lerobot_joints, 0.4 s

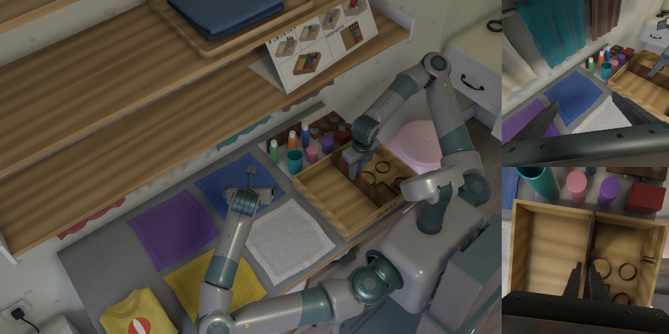R joints 116 35 -93 133 -72 85 -77, 422 -125 67, 8 -1 -100, -11 -99 0, 18. L joints 105 69 -67 126 -77 72 -161, 532 244 230, 51 -50 -70, -70 -71 0, 128. Torso joints 549. Base. Camera -301 830 1588, 52 -36 -78, -65 -75 -8
{"right_j1.pos": 115.5, "right_j2.pos": 35.3, "right_j3.pos": -93.3, "right_j4.pos": 133.3, "right_j5.pos": -71.8, "right_j6.pos": 85.4, "right_j7.pos": -76.9, "right_grip.pos": 14, "left_j1.pos": 105.4, "left_j2.pos": 68.8, "left_j3.pos": -66.9, "left_j4.pos": 125.7, "left_j5.pos": -76.7, "left_j6.pos": 72.4, "left_j7.pos": -160.9, "left_grip.pos": 100, "t1.pos": 549.0, "forward.pos": 0.0, "left.pos": 0.0, "turn_left.pos": 0.0}

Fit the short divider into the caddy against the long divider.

{"right_j1.pos": 119.5, "right_j2.pos": 35.4, "right_j3.pos": -90.5, "right_j4.pos": 130.2, "right_j5.pos": -68.0, "right_j6.pos": 87.9, "right_j7.pos": -76.2, "right_grip.pos": 14, "left_j1.pos": 105.4, "left_j2.pos": 68.8, "left_j3.pos": -66.9, "left_j4.pos": 125.7, "left_j5.pos": -76.7, "left_j6.pos": 72.4, "left_j7.pos": -160.9, "left_grip.pos": 100, "t1.pos": 549.1, "forward.pos": 0.0, "left.pos": 0.0, "turn_left.pos": 0.0}
